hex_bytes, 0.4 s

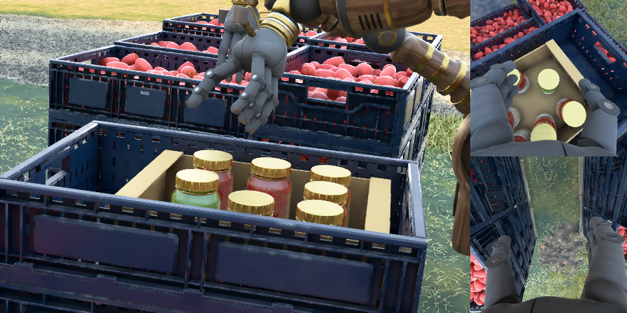R 34 301 1768, 0 100 0, -31 0 -95, 126, tips 0 -75 145, 23 74 147, 0 74 147, -23 74 147. L -2 260 1180, -52 70 -49, -66 3 75, 104, tips 0 61 145, 23 -60 147, 0 -60 147, -23 -60 147. Camera 1324, 2 28 96, 100 -8 0

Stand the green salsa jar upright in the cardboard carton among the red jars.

7F18198058008007F90008008008008008008008008008008008008008437DB7918058007FB2AB800800800800800800800800800800800800
